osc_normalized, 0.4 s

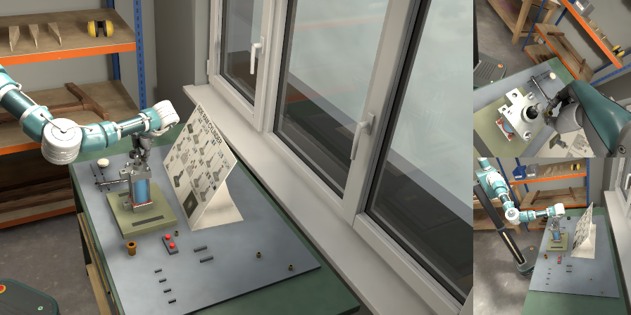R 342 -517 1008, 0 0 -100, 32 95 0, 1, tips 13 34 125, 18 56 126, 7 45 70, -10 41 63, -21 40 56. Base. Camera -778 -1297 1920, 77 30 -56, 40 -91 6

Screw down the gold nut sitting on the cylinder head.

[0.000, 0.000, 0.000, 0.000, 0.000, 0.000, 0.82, -0.022, -0.114, 0.020, -0.024, 0.104, 0.028, 0.000, 0.000, 0.000, 0.000, 0.000, 0.000, 0.000, 0.000, 0.000, 0.000, 0.000, 0.000]
